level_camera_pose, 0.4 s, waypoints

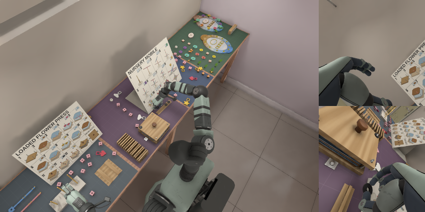R 41 1350 841, 0 100 0, -83 0 -56, 9, tips 15 24 91, 15 52 92, 6 38 52, -8 35 47. L -346 1021 188, -57 71 42, 57 71 -41, 63, tips 12 -1 105, 20 -77 105, 5 -77 106, -8 -34 55. Base. Camera 1407, 4 84 54, 100 -4 0
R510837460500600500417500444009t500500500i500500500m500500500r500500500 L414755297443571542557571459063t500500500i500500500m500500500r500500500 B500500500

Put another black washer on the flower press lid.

R505833452499600500402499481000t500505498i501494497
